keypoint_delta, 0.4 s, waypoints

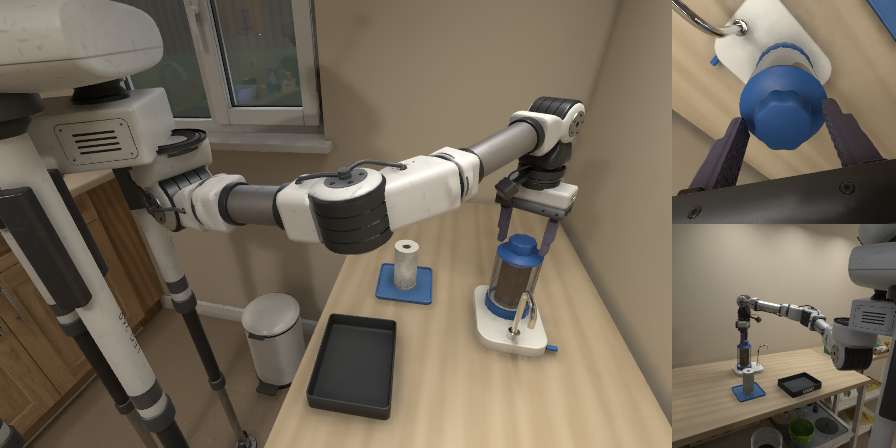R 330 367 531, 1 100 0, -68 1 73, 64. Base. Camera 555, -3 50 86, 100 6 0

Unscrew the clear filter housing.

R500502499479500523520499479 B500500500
